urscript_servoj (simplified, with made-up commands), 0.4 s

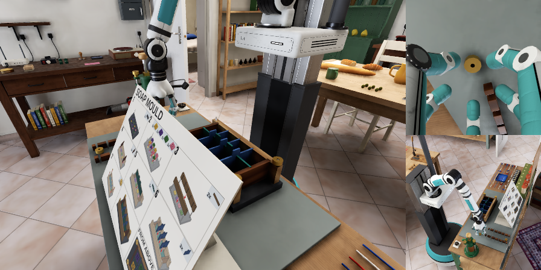R joints 7 49 108 1 23 -25, 545 -57 78, 0 0 -100, 95 30 0, 58, tips 0 -37 146, 35 -11 147, 22 30 147, -22 30 147, -35 -11 146. Torso joints 781. Base. Camera 782 674 441, -43 -74 -52, -86 50 0
servoj([0.1205, 0.8628, 1.8808, 0.0100, 0.3956, -0.4352])
rq_move(161)
set_thumb([0.000, -0.037, 0.146])
set_index([0.035, -0.011, 0.147])
set_middle([0.022, 0.030, 0.147])
set_ring([-0.022, 0.030, 0.147])
set_little([-0.035, -0.011, 0.146])
set_torso([0.781])
set_base([0.000, 0.000, 0.0000])

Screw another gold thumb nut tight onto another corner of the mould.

servoj([0.1232, 0.8788, 1.8728, 0.0116, 0.3886, -0.4450])
rq_move(162)
set_base([0.000, 0.000, -0.0005])
